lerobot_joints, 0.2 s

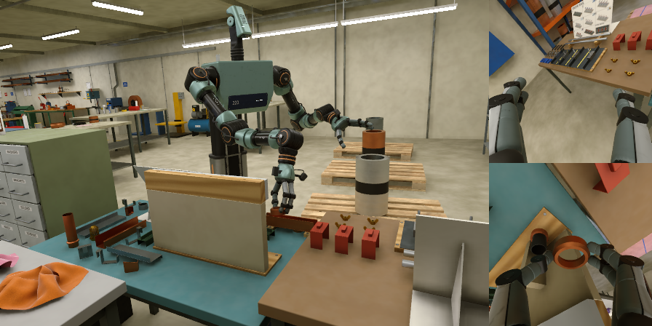R joints 41 -7 54 -27 -88 17, 653 -253 206, 14 -36 -92, 96 -19 22, 49, tips 0 -33 145, 12 32 146, -12 34 146. L joints -16 36 130 16 -42 76, 535 288 365, 91 -14 -39, -34 -79 -52, 126, tips 0 75 145, 12 -74 147, -12 -74 147. Torso joints 817. Base. Camera 1469 -903 614, -82 52 -23, 55 83 -6
{"right_j1.pos": 41.0, "right_j2.pos": -7.3, "right_j3.pos": 53.9, "right_j4.pos": -27.0, "right_j5.pos": -88.0, "right_j6.pos": 17.0, "right_grip.pos": 39, "right_thumb_x.pos": 0.0, "right_thumb_y.pos": -33.4, "right_thumb_z.pos": 144.7, "right_index_x.pos": 11.5, "right_index_y.pos": 32.3, "right_index_z.pos": 146.4, "right_middle_x.pos": -11.5, "right_middle_y.pos": 34.0, "right_middle_z.pos": 146.2, "left_j1.pos": -15.6, "left_j2.pos": 35.8, "left_j3.pos": 129.9, "left_j4.pos": 16.4, "left_j5.pos": -42.3, "left_j6.pos": 76.5, "left_grip.pos": 100, "left_thumb_x.pos": 0.0, "left_thumb_y.pos": 75.1, "left_thumb_z.pos": 145.5, "left_index_x.pos": 11.5, "left_index_y.pos": -74.1, "left_index_z.pos": 146.5, "left_middle_x.pos": -11.5, "left_middle_y.pos": -74.1, "left_middle_z.pos": 146.5, "t1.pos": 816.9, "forward.pos": 0.0, "left.pos": 0.0, "turn_left.pos": 0.0}

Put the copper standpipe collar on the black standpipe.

{"right_j1.pos": 37.0, "right_j2.pos": -6.7, "right_j3.pos": 53.8, "right_j4.pos": -28.4, "right_j5.pos": -90.9, "right_j6.pos": 19.2, "right_grip.pos": 28, "right_thumb_x.pos": 0.0, "right_thumb_y.pos": -7.3, "right_thumb_z.pos": 136.4, "right_index_x.pos": 11.5, "right_index_y.pos": 11.4, "right_index_z.pos": 141.3, "right_middle_x.pos": -11.5, "right_middle_y.pos": 12.0, "right_middle_z.pos": 141.2, "left_j1.pos": -15.6, "left_j2.pos": 35.8, "left_j3.pos": 129.9, "left_j4.pos": 16.4, "left_j5.pos": -42.3, "left_j6.pos": 76.4, "left_grip.pos": 100, "left_thumb_x.pos": 0.0, "left_thumb_y.pos": 75.2, "left_thumb_z.pos": 145.4, "left_index_x.pos": 11.5, "left_index_y.pos": -74.1, "left_index_z.pos": 146.5, "left_middle_x.pos": -11.5, "left_middle_y.pos": -74.1, "left_middle_z.pos": 146.5, "t1.pos": 816.9, "forward.pos": 0.0, "left.pos": 0.0, "turn_left.pos": 0.0}
